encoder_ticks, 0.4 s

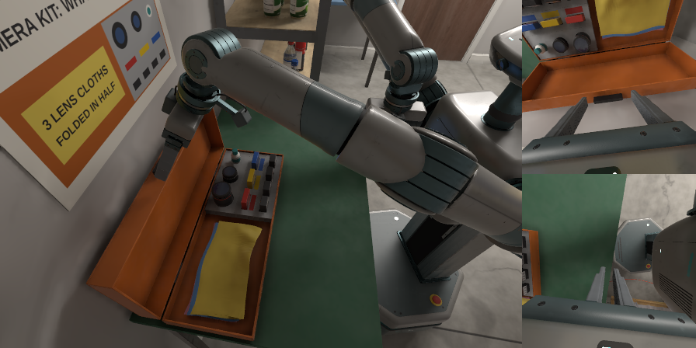R joints 140 22 -95 132 -44 72 26, 301 -44 947, 0 0 -100, -96 26 0, 19. L joints 126 4 -114 44 -61 75 21, 828 36 1084, 48 -13 -87, 26 96 0, 104. Torso joints 461. Base. Camera 668 466 1503, -5 -65 -76, -100 10 -2
3642,2297,968,3555,1542,2867,2344,19,3483,2097,748,2550,1349,2900,2292,104,461,0,0,2048

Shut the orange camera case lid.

3642,2298,968,3555,1542,2867,2344,19,3464,2064,752,2484,1340,2887,2267,104,461,0,0,2048
